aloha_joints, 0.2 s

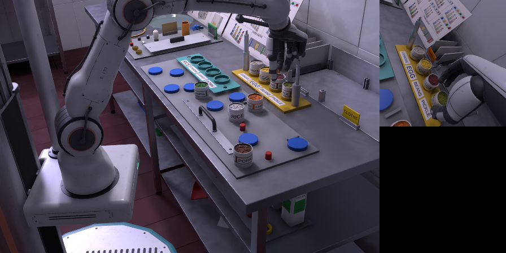R joints -20 25 79 14 58 -68, 672 328 118, 1 0 -100, 52 85 0, 66, tips 21 23 176, 34 110 178, 9 110 178, -14 57 93, -30 55 83. Torso joints 323. Camera 378 -976 722, -1 85 -53, 100 -2 -5
[-0.346, 0.435, 1.374, 0.248, 1.008, -1.191, 0.48, 0.021, 0.023, 0.176, 0.034, 0.110, 0.178, 0.009, 0.110, 0.178, -0.014, 0.057, 0.093, -0.030, 0.055, 0.083, 0.323]

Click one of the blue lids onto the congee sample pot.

[-0.383, 0.329, 1.573, 0.305, 0.897, -1.180, 0.48, 0.022, 0.023, 0.176, 0.034, 0.110, 0.178, 0.009, 0.110, 0.177, -0.014, 0.057, 0.094, -0.030, 0.056, 0.084, 0.323]
